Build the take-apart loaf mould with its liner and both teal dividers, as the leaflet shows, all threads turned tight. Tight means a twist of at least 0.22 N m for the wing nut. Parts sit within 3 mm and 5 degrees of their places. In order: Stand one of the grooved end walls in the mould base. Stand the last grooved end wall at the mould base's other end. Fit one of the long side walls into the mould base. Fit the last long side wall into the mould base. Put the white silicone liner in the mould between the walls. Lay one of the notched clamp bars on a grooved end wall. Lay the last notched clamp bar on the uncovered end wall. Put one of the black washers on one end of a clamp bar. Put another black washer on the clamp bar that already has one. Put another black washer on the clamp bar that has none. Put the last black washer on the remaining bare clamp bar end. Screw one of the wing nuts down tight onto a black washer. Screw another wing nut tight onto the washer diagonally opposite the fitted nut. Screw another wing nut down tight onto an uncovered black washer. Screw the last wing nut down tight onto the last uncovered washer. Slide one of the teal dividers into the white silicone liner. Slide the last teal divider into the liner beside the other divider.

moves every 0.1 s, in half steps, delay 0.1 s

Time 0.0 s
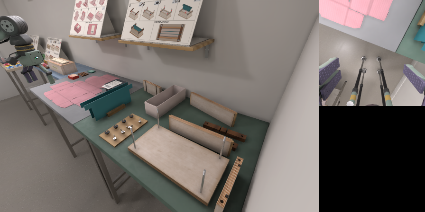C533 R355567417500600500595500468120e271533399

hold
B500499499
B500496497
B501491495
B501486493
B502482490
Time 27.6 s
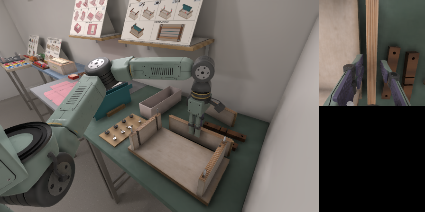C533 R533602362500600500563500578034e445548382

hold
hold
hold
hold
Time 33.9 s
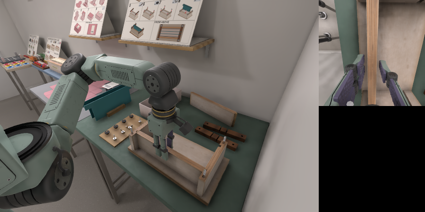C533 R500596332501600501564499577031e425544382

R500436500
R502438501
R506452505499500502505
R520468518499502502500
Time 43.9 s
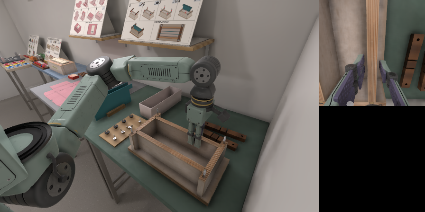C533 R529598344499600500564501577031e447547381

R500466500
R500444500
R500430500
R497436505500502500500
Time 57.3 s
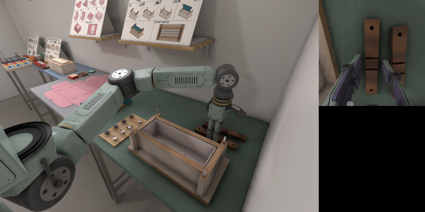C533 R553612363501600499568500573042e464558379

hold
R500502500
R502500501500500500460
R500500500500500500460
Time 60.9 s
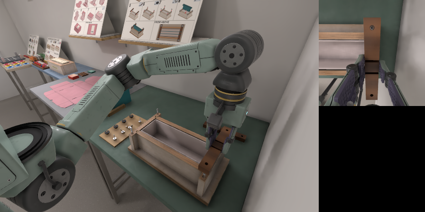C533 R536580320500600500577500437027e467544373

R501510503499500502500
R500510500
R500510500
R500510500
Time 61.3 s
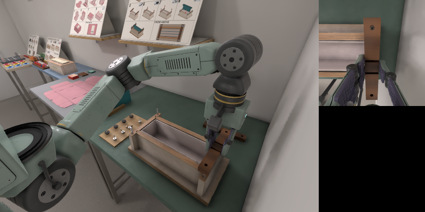C533 R536582321499600499577500437027e467545373

R500508500
hold
hold
hold
R500508500
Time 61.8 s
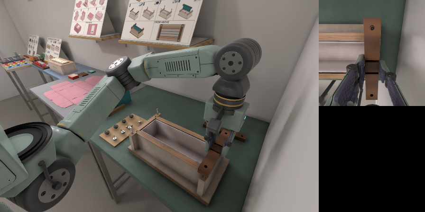C533 R536584321499600499577500437027e467546374

R500516500501500498500
R500522500
R500524500
R500520500
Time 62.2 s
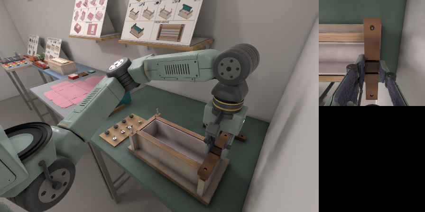C533 R536587321500600500577500437027e467547374

R500514500498500499513
hold
hold
hold
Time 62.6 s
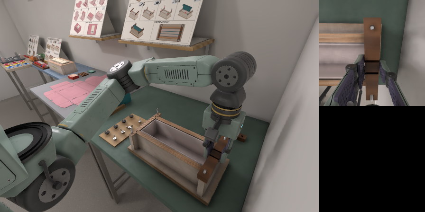C533 R536590321500600499577499437033e466549375

hold
hold
R500486500
R500472500
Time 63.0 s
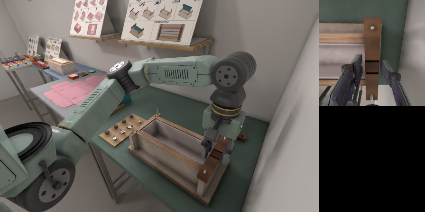C533 R536590321500600499577499437040e466549375

R501460503
R502458505500496500500
R510466516499486502500
R521478532499476502500
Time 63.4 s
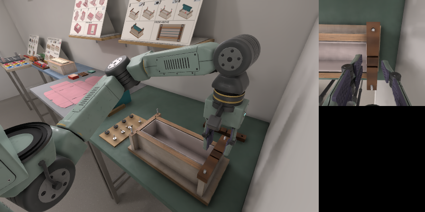C533 R537581322500600499579499439040e466546374

R533488553501460503500
R542492570500444504500
R549498584500432504500
R555506594501424503500
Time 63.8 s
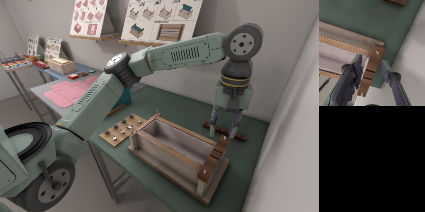C533 R545578335498600498595502470040e467543372

R552522588504426502500
R545540578504428500500
R543558578505426498500
R542568577503424497500
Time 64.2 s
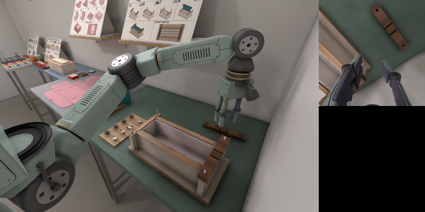C533 R555585354497600498596504526040e470543371

R538570571503428497500
R532562559503440497500
R526554548504450495500
R519544535503462497500
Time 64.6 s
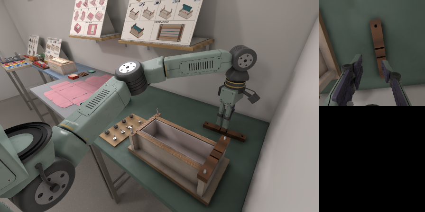C533 R563599368499600499572502570040e474549371

R512532521503478499500
R507524508501490498500
R502512501
hold
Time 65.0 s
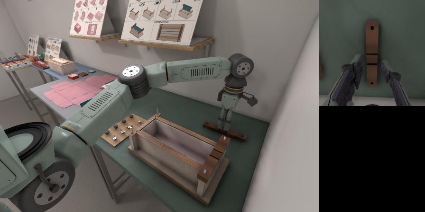C533 R565605372500600499560501580040e476553371

hold
hold
R502510501
R502522501501500498500
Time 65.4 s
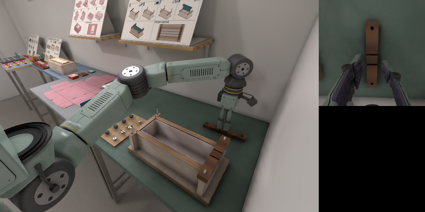C533 R565605372500600500560500580040e475553371

R501532498
R498536499
R499530502
R500518500
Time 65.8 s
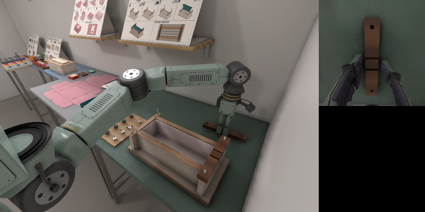C533 R565613372501600500560500580040e475556372

R500508500
hold
hold
R500500500500500500460
hold
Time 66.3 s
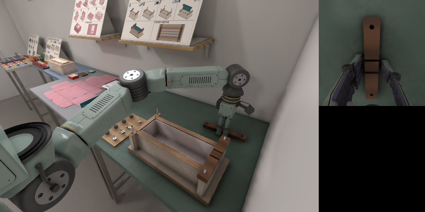C533 R565614372501600500560500580040e475557373

hold
hold
hold
hold
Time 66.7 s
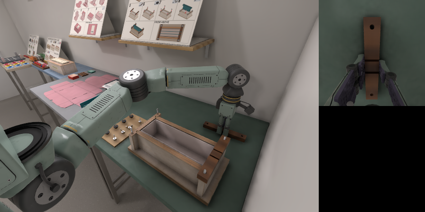C533 R565614372501600500560500580028e475557373

hold
hold
hold
hold
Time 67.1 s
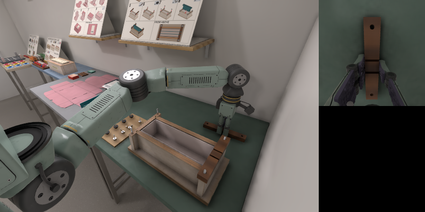C533 R565614372501600500560500580027e475557373

R497488501500498500500
R491472500501496503500
R472454503500486504500
R452442504499474506500
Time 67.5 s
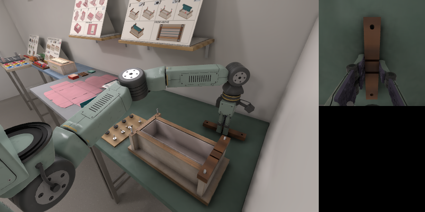C533 R564611373500600500559500581027e474555373

R429426507500462509500
R413414506500452513500
R404412506502448514500
R399416504505446513500
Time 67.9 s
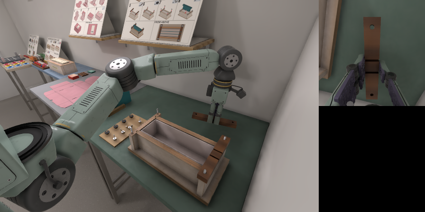C533 R553598373495600500539502592027e464545375

R391428498504444511500
R387444492504442506500e401460509
R382464487504438500500e383480514
R374480481505434494500e368504518
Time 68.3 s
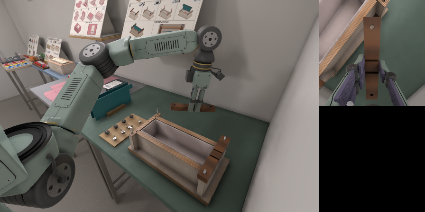C533 R527580373488599500493499600027e445533376

R373488479504434491500e361508506
R374492477503436493500e359500490
R391496478501444494500e383518490
R409500482499452493500e401526489
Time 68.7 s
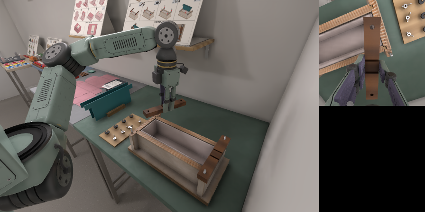C533 R499577369495600501446497584027e414533376

R433504489500464496500
R451508491499474497500
R472516494498486499500
R490518498
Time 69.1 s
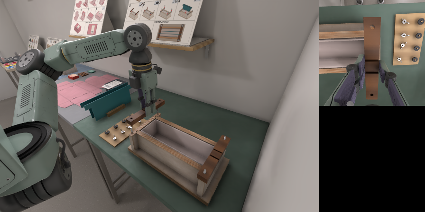C533 R483578365500600500424500565027e395537373

R497512501500498500500
hold
hold
hold
